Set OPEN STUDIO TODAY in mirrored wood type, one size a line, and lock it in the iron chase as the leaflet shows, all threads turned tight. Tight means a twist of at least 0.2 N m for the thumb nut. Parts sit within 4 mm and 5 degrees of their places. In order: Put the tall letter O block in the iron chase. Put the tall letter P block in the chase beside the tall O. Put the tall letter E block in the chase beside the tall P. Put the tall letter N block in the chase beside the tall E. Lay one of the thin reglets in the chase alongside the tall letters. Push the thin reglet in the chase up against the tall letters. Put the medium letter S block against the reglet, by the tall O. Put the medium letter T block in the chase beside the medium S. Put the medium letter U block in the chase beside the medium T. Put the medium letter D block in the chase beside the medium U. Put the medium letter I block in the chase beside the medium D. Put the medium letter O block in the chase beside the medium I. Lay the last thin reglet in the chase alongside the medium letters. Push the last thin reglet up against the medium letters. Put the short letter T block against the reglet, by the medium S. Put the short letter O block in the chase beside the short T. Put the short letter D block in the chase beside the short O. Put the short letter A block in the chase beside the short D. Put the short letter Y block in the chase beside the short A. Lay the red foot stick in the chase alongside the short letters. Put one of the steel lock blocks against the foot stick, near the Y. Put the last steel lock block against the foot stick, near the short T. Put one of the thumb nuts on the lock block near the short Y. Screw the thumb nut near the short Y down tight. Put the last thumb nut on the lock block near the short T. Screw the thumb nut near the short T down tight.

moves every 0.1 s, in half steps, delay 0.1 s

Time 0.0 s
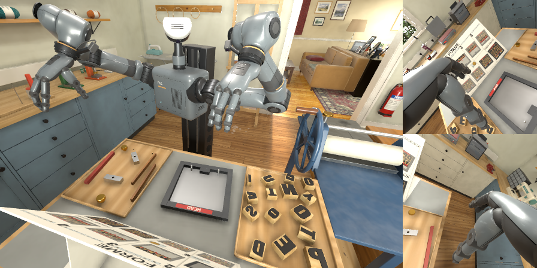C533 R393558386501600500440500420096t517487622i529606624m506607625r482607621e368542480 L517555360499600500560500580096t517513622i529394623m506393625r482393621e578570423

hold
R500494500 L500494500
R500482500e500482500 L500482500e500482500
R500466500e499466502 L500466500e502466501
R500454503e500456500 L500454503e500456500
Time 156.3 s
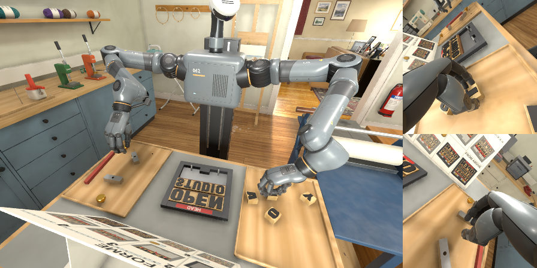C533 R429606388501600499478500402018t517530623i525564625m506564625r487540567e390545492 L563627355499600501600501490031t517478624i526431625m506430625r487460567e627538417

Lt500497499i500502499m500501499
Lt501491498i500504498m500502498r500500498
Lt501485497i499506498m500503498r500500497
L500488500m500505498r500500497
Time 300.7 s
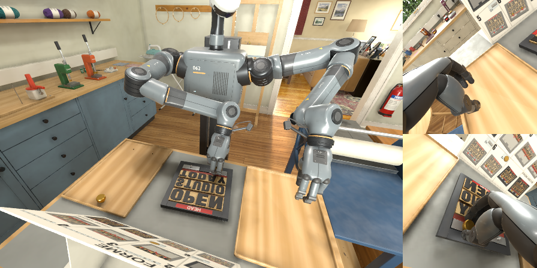C533 R520623379503600506464507407022t516527623i525565623m506565625r486542556e442553417 L574607341499600501531500595039t516482624i526426625m506426625r487460566e633527433

R499500502500390500500t500499500i500503501m500502500e431466529
R499500502502390501500t500495500i500505501m500506500r500500501
R499500502502394501500t500494500m500506500r500499505
R497500500501400498500r500497506e478458516
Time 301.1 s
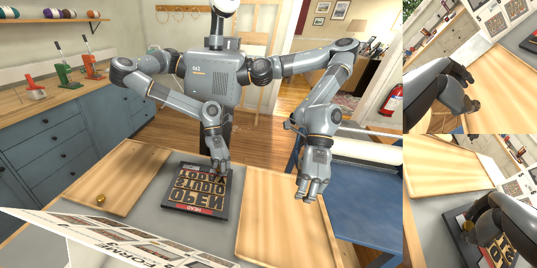C533 R520623379498600507532507406027t516525624i526569624m506568624r486542556e429546422 L574607341499600501531500595039t516482624i526426625m506426625r487460566e633527433

R497500500501406498500t500498500i500502500r500498507e506432505
R497498500501418498500r500499505
R498498496500432500500r500500504
R498498496500440500500
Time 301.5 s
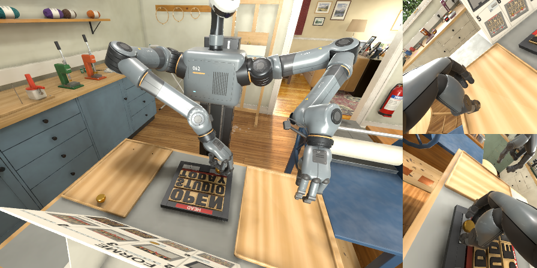C533 R520623379494600503588507454035t516520624i526572624m506572625r487540565e428533424 L574607341499600501531500595039t516482624i526426625m506426625r487460566e633527433

R501500498500442500500e498538493
R502500501500432500500e480600493
R496500502502418501500e490630493 Le502500501
R494500501502406501500
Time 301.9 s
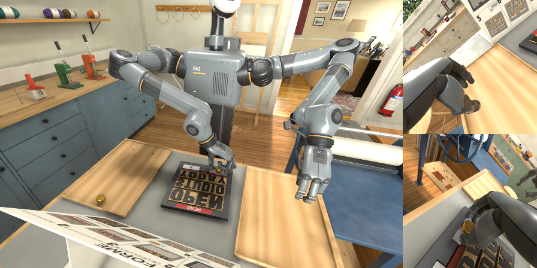C533 R520622379493600499600507500035t516520624i526572624m506572625r487540566e429540422 L574607341499600501531500595039t516482624i526426625m506425625r487460566e633527433

R497500500502398501500
R503500500502394501500
R502502501502392501500
R499502502502410501500
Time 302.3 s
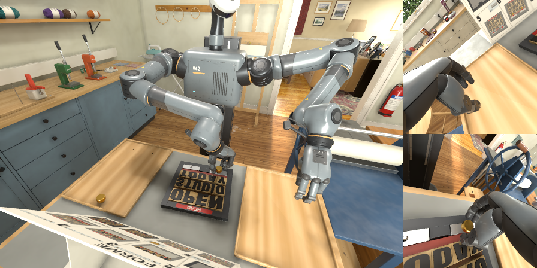C533 R520623379496600495573506568035t516520624i526572624m506572625r487540566e438556418 L574607341499600501531500595039t516482624i526426625m506426625r487460566e633527433

R497500500499452502500
hold
hold
hold
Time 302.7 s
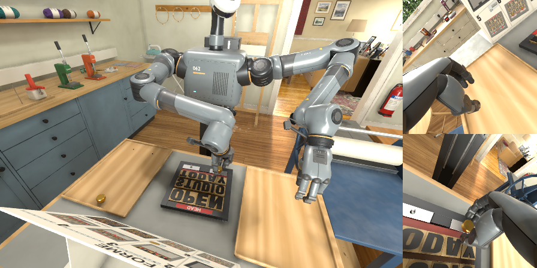C533 R520623379497600493549507587035t516520624i526572624m506572625r487540566e448558416 L574607341499600501531500595039t516482624i526426625m506425625r487460566e633527433

hold
Rt501503500i500499500m500498500
Rt501508500i499493500m500492500
Rt501504500i500497500m500498500
